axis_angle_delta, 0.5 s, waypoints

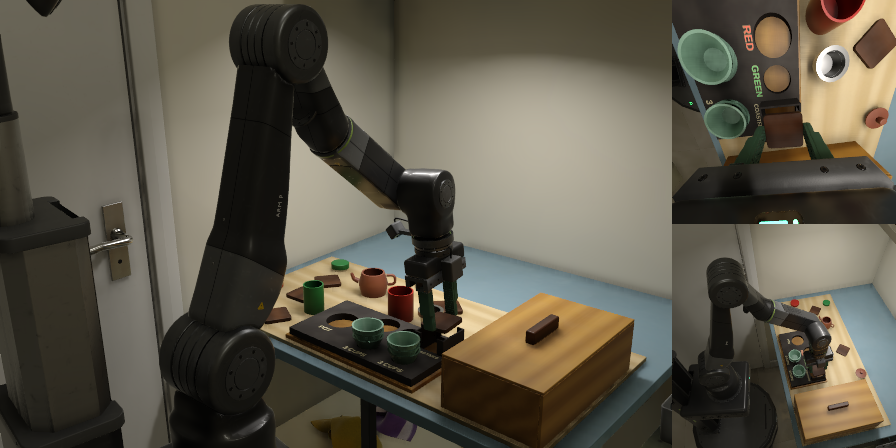R 490 1 88, 9 -7 -99, 98 16 8, 53. Base. Camera -339 -805 641, 57 76 -32, 79 -61 -3

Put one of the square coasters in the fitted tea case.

position: -0.3 0.3 -1.2; rotation: 0.63 0.77 -0.13 2.8; gripper: 4.6
base: 0.0 0.0 0.0
